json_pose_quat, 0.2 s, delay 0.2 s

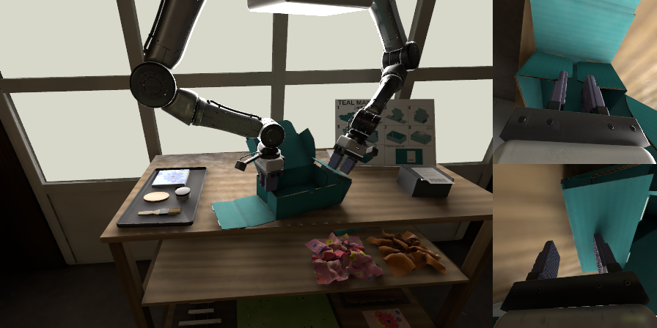R -79 -126 94, 8 46 -88, 16 87 47, 55. L -30 146 85, 0 0 -100, 98 -18 0, 25. Base. Camera -580 548 480, 78 -46 -43, -51 -86 -2
{"right": {"position": [-0.079, -0.126, 0.094], "rotation": [0.022, 0.086, 0.967, 0.241], "gripper": 0.055}, "left": {"position": [-0.030, 0.146, 0.085], "rotation": [0.002, 0.767, 0.641, -0.001], "gripper": 0.025}, "base": [0.000, 0.000, 0.000]}

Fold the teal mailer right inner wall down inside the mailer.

{"right": {"position": [-0.073, -0.097, 0.089], "rotation": [0.019, 0.086, 0.971, 0.223], "gripper": 0.052}, "left": {"position": [-0.030, 0.148, 0.078], "rotation": [-0.001, 0.767, 0.642, 0.000], "gripper": 0.027}}
